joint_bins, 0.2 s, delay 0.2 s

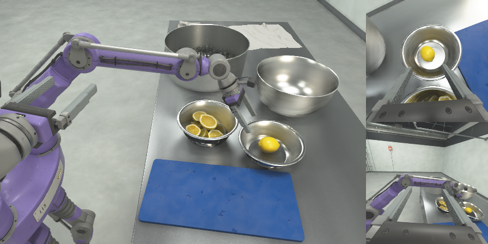R joints 33 -14 88 87 111 87, 332 -123 1355, 20 98 -7, 98 -20 -3, 80. L joints 2 46 93 12 53 151, 786 169 1024, 55 -15 -82, -36 -93 -7, 80. Torso joints 331. Camera 559 -545 1639, -1 75 -66, 100 2 1

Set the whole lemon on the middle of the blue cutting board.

128 128 128 128 128 128 255 126 136 130 125 123 140 255 128
